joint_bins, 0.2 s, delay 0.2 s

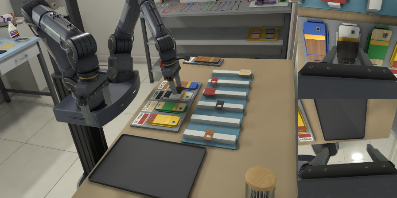R joints 8 2 -23 90 -17 78 -29, 340 -466 228, 0 0 -100, 1 -100 0, 110. L joints -34 39 -4 105 -30 42 53, 435 11 56, 16 0 -99, 1 -100 0, 61. Torso joints 482. Base. Camera 866 -1118 712, -40 77 -50, 91 38 -14

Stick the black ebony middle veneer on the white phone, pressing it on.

128 128 128 128 128 128 128 255 128 128 128 128 128 128 128 131 128 128 128 128
